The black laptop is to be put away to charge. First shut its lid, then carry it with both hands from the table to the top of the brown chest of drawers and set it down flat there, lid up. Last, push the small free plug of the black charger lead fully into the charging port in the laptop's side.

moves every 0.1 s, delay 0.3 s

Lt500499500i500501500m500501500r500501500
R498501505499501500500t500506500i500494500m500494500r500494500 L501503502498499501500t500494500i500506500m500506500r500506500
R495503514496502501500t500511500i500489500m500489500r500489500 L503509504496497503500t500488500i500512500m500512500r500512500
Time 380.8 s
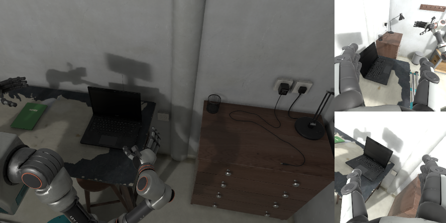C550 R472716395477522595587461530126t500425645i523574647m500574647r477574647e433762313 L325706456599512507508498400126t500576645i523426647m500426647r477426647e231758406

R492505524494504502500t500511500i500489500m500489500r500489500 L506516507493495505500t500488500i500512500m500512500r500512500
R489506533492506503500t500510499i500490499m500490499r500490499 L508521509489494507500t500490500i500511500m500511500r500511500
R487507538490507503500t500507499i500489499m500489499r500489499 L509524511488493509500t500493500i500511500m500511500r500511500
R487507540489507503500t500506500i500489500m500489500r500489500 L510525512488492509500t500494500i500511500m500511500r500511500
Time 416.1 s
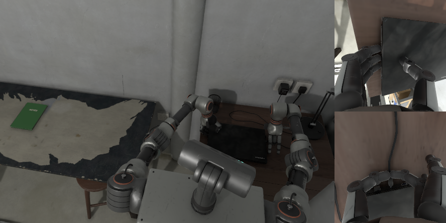C550 R651802450511597477479479404000t500491629i523579645m500506632r477579645e642736381 L565798467528596495594471482039t500528645i523472646m500472646r477472646e487745414

R491503504 L506511498
R492503504500500501500 L506511498t500507502
R491502504 L506511498r500502500
Lt500501501i500501500m500501500r500501500
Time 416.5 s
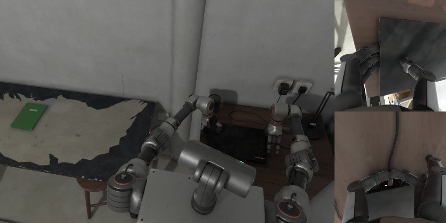C550 R650803450506597478481479404000t500491629i523579645m500506632r477579645e642736381 L566798467528596495594472482043t500530645i523469646m500469646r477469647e488745414

Rt500524479i500498500m500465463r500499500 Lt500492498i500505499m500505499r500506499
Lt500482495i500511498m500510498r500511498
Lt500474491i500516497m500516497r500517497
Lt500471490i500519497m500519497r500519497
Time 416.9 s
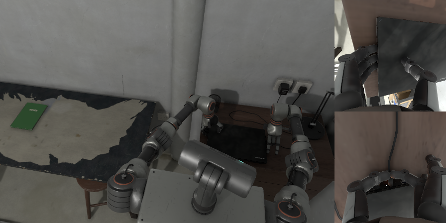C550 R649803450505597478480479404000t500491629i523579645m500506632r477579645e642736381 L567798467527596495595473482049t500533645i523465647m500465646r477465647e489744414

R496502503 L502511499t500482495i500514498m500514498r500514498
R499502503 L501511499t500503502i500504500m500504500r500504500
R502502502 L500511499t500519505i500496500m500497500r500497500
R504502502 L499511500t500522505i500495500m500495500r500496500
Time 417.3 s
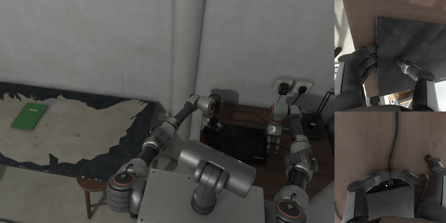C550 R649803450505597478480479404000t500491629i523577645m500506632r477578645e642737381 L566798467527596495595473482035t500520641i523467646m500466646r477466646e489744414

R504502501 Lt500524505r500495500
R503502501 Lt500522503r500497500
L501509499t500517502m500499500
Lt500511501
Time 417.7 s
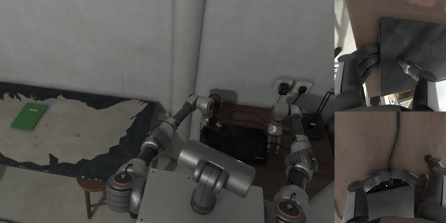C550 R650803451505597478481479404000t500491629i523577645m500507632r477578645e642736381 L565798467527596495594472482047t500529643i523464646m500465646r477465647e488745414

Li500498501m500498501
Lt500501500r500497501
Lt500498500
Lt500496500m500498502
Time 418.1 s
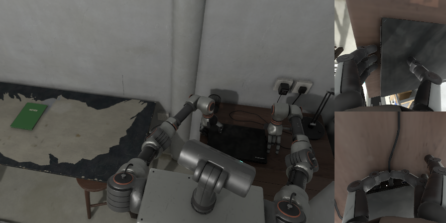C550 R650803451505597478481479404000t500491629i523577645m500507632r477578645e643736381 L565799467525597495595474482066t500548645i523464646m500464646r477465646e489744414

Lt500494500i500497502m500497502r500496502
Lt500493500
Lt500492499
Lt500493499r500496501
R501502501500500500500 Lt500494500
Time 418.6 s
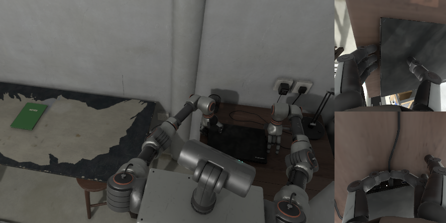C550 R650803450505597478481479404000t500491629i523577645m500507632r477578645e643736381 L566798467525597496595475482064t500545646i523464647m500464647r477464647e489744414

Lt500495500
Li500497500r500496500
Lm500498500
R500501501
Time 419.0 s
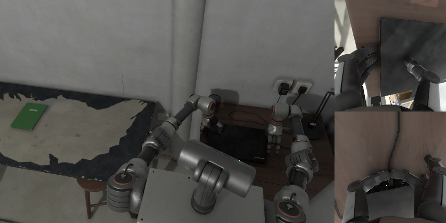C550 R650803450505597478481480404000t500491629i523577645m500507632r477578645e643736381 L566798467525597496595475482058t500539645i523463647m500463647r477464647e489744414

hold
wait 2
Rm500464463 L498507500
Rt500519484i500505498m500470471r500505498 L497503500i500499500
Rt500505493i500514493m500488488r500515492 L495496500
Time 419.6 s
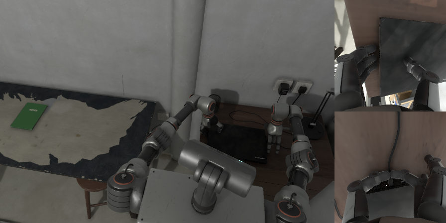C550 R650803450505597478481480404000t500491629i523577645m500507632r477578645e643736381 L566798467525597495595474482058t500539645i523462647m500462647r477463647e489744414

Rt500492500i500520489m500507498r500523486 L493487500t500497499
R500501501t500489501i500516490m500512499r500517489 L492479496t500500499i500501500m500501500r500501500
R501499501t500497501i500513491m500505500r500512491 L490476490t500502500r500502500
R502495499t500495500i500508493m500506501 L490478484r500503500
R503490498t500498500 L491480481
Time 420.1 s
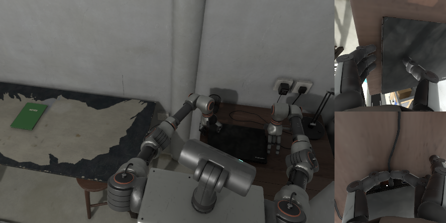C550 R650803451505597478481479404000t500490628i523589639m500507630r477590638e643736381 L564796467525597495595474482057t500537645i523462647m500461647r477460647e486745415

R503483496t500492500m500508500 L491481479
R502477492499500500500t500488500m500512500 L491482478
R498473482t500488501m500511500 L491482478e490507498
R494470474m500508500e528497475 L492482479e489502500
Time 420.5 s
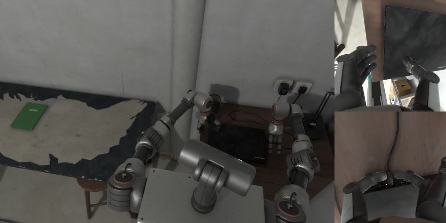C550 R650801451505597478481479404014t500483629i523601630m500515630r477602630e644736380 L560786461526597495595474482058t500538645i523463647m500462647r477462647e479747416

R493470469500500500500e532488473 L493485482e487496504
R492472468t500498500e530482475 L494488486e490495504
R492476473e523483480 L496492490e494496503
R494482479e516485486 L498495494e495496503
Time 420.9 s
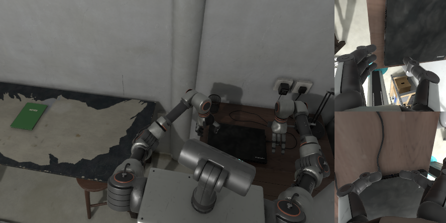C550 R650789443506597478481480404036t500473629i523602629m500526631r477602630e653734373 L556777451526596495595474482058t500538645i523463647m500462647r477463647e473749415

R496487485e511488491 L499497498
R497492490e507492494
R499496496
R500499499
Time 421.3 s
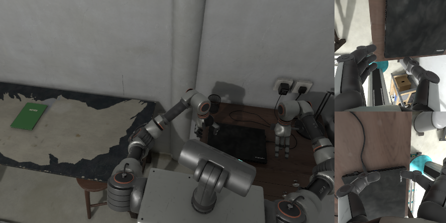C550 R647778431506597479481480404040t500470629i523602629m500528630r477602630e664727364 L554773446526597495595474482058t500538645i523463647m500462647r477463647e469747417

hold
hold
hold
hold
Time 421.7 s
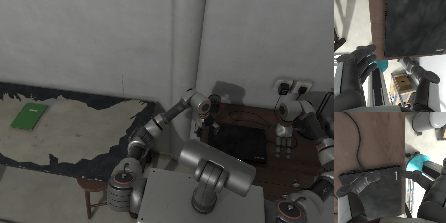C550 R646776429506597478481479404040t500470629i523602629m500528630r477602630e666725362 L554773446526597495595474482058t500538645i523463647m500462647r477463647e469747417

R500500500
R499499499
hold
R500499499
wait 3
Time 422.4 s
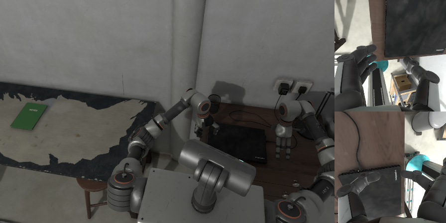C550 R646775428506597478481479404040t500470629i523602629m500528630r477602630e666725362 L554773446526597495595474482058t500538645i523463647m500462647r477463647e469747417

hold
hold
hold
hold
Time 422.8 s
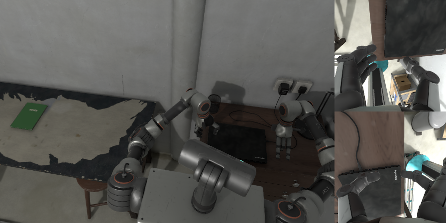C550 R646775428506597478481479404040t500470629i523602629m500528630r477602630e666725362 L554773446526597495595474482058t500538645i523463647m500462647r477463647e469747417

hold
hold
hold
hold
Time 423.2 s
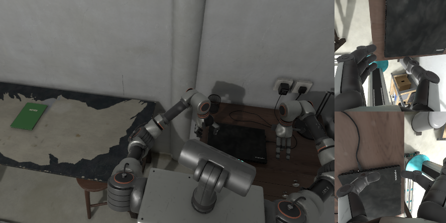C550 R646775428506597478481479404040t500470629i523602629m500528630r477602630e666725362 L554773446526597495595474482058t500538645i523463647m500462647r477463647e469747417

done
